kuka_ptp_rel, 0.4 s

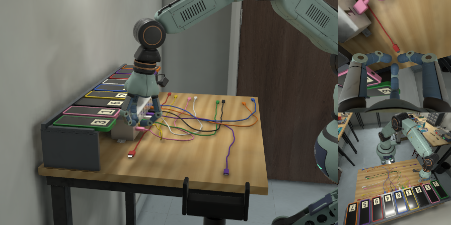R joints -23 38 71 -6 54 -94, 576 243 85, 13 4 -99, -48 87 -3, 15, tips 0 -16 133, 14 8 133, -13 8 133. Torso joints 198. Base. Camera 321 1302 474, 15 -94 -31, -99 -16 1

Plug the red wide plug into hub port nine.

PTP_REL {A1 0.28, A2 0.72, A3 -0.38, A4 0.08, A5 -0.34, A6 -0.28}
GRIP(15.1)
